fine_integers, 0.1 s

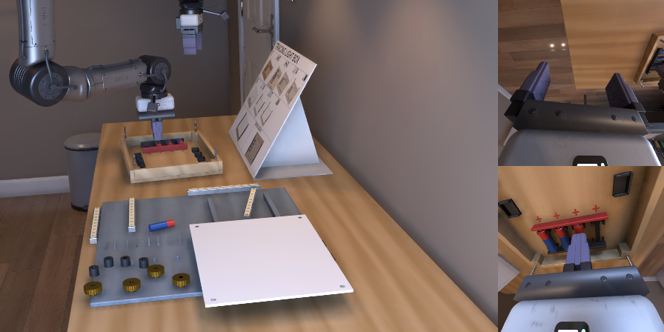R 176 70 50, 0 0 -100, -94 -35 0, 0. L 223 405 230, 0 0 -100, 0 -100 0, 94. Base. Camera 595 -1625 521, -10 95 -31, 100 9 -3
17565,6979,5048,25782,-17946,25,0,22276,40546,23000,-31382,-70,14,9400,0,0,0

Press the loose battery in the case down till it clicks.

17565,6979,4549,25780,-17952,36,0,22275,40549,22999,-31382,-71,16,9400,-2,5,1
